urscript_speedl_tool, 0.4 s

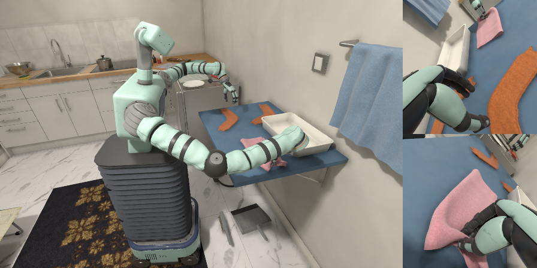R 263 571 677, 0 100 0, -16 0 99, 2, tips 11 30 105, 17 44 105, 4 45 105. L 142 473 1138, 2 100 -2, -68 3 74, 42, tips 13 -12 105, 18 -67 105, 3 -67 105. Base. Camera 1436, -3 52 85, 100 7 0

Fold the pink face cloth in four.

speedl(in_tool([0.007, 0.084, -0.101, 0.54, -0.01, 0.00]), a=5) # right
rq_move(255) # right
set_thumb([0.000, 0.000, 0.000]) # right
set_index([0.000, 0.000, 0.000]) # right
set_middle([0.000, 0.000, 0.000]) # right
speedl(in_tool([0.000, -0.001, 0.000, 0.00, 0.00, 0.00]), a=5) # left
rq_move(120) # left
set_thumb([0.000, 0.000, 0.000]) # left
set_index([0.000, 0.000, 0.000]) # left
set_middle([0.000, 0.000, 0.000]) # left
set_base([0.000, 0.000, 0.000])
